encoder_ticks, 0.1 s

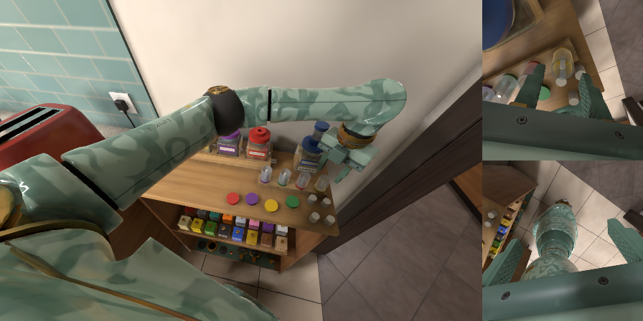R joints 160 74 -110 124 -116 151 -159, 299 -340 324, 0 -1 -100, -49 -87 1, 110. L joints 94 -2 -84 68 122 -116 84, 510 -59 102, 0 0 -100, -40 -91 0, 45. Torso joints 310. Base. Head 27 48. Camera 147 36 464, 59 31 -74, 46 -89 0
3871,2895,800,3463,733,3764,243,110,3121,2023,1096,2819,3440,730,3006,45,310,0,0,2048,2359,2595

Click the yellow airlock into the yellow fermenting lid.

3871,2895,800,3463,733,3764,243,110,3087,2024,1089,2820,3397,758,2990,45,310,0,0,2048,2358,2594
